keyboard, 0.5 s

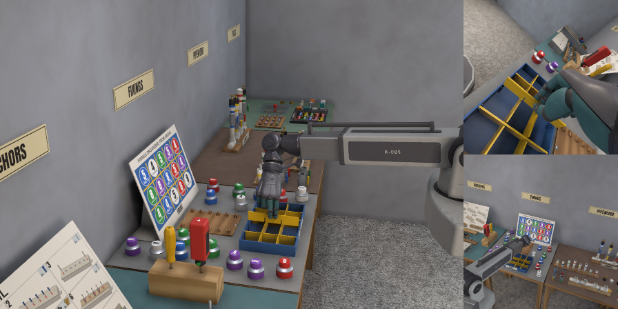R 129 762 1411, -1 100 -1, -18 -1 -98, 0, tips 15 41 122, 24 55 121, 7 53 123, -8 29 65, -17 31 57. Base. Camera 1639, 0 36 93, 100 1 0

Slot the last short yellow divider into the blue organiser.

> f5
